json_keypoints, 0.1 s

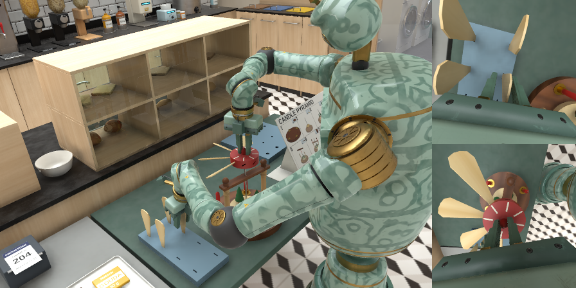R 361 -99 267, 0 -1 -100, -98 22 -1, 17. L 544 47 71, 23 -13 -97, -49 -87 0, 30. Base. Camera 129 901 853, 27 -84 -48, -96 -27 -7
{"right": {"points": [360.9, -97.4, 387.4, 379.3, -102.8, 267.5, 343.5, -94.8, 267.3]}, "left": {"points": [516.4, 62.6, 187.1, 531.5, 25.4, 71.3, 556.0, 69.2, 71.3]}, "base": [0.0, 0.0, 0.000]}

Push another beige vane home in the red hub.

{"right": {"points": [360.7, -97.4, 387.7, 371.1, -100.9, 267.8, 351.6, -96.6, 267.6]}, "left": {"points": [516.5, 61.5, 186.6, 539.3, 38.3, 70.6, 549.1, 56.0, 70.8]}, "base": [0.0, 0.1, 0.000]}
